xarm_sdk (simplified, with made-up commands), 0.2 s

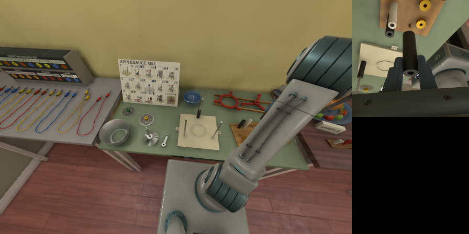R 404 -255 202, -23 41 -88, -87 -49 0, 21. Base. Camera -4 159 651, 58 7 -81, 12 -99 0
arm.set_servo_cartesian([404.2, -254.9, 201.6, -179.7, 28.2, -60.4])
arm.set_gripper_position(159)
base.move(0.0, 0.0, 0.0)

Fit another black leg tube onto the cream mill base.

arm.set_servo_cartesian([393.8, -200.8, 215.5, -179.7, 28.4, -60.4])
arm.set_gripper_position(73)
base.move(-0.1, 0.0, 0.0)
